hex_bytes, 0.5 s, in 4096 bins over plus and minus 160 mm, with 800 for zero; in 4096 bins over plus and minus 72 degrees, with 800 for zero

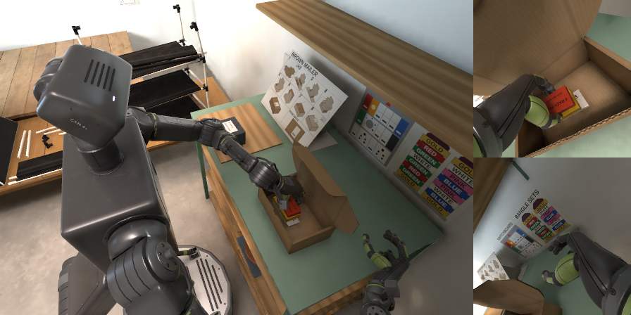R 382 678 318, -8 14 99, 100 1 8, 46, tips 15 16 124, 24 77 125, 6 77 125, -10 40 66, -21 39 59. L 177 782 495, 2 100 0, -93 2 -36, 43, tips 15 -18 124, 24 -76 125, 7 -76 125, -10 -43 56, -22 -42 51. Base. Camera 1611, -1 74 68, 100 1 0

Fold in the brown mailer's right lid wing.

7F081480A84277E7F28548008008008008008008008008008008008008008008007FD7FC802800800800B40800800800800800800800800800800800800800800800800800800
